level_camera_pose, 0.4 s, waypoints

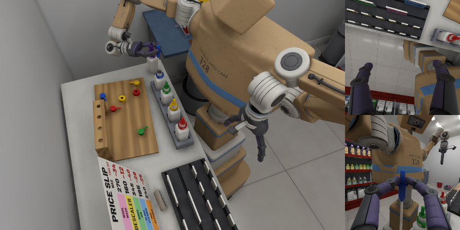R -69 742 862, 90 -27 -33, -34 0 -94, 7, tips 0 -12 146, 0 12 146. L 218 670 366, 0 100 0, -57 0 82, 126, tips 0 75 146, 0 -74 147. Base. Camera 1876, 0 83 56, 100 0 0
R483685466590473467466500406007t500500500i500500500 L555667341500600500443500582126t500500500i500500500 B500500500

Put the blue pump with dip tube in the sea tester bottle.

R483700466589469467466500406000t500507497i500490496
